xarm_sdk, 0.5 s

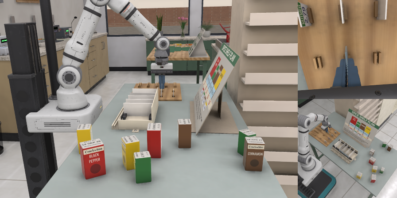R 507 113 37, 0 0 -100, -100 3 0, 2. Base. Camera 509 -1327 418, -5 95 -30, 100 4 -2
arm.set_servo_cartesian([506.8, 113.1, 37.5, 179.8, -0.1, -91.9])
arm.set_gripper_position(14)
base.move(0.0, 0.0, 0.0)

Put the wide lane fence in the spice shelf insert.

arm.set_servo_cartesian([499.1, 95.5, 67.9, 179.9, -0.1, -90.8])
arm.set_gripper_position(0)
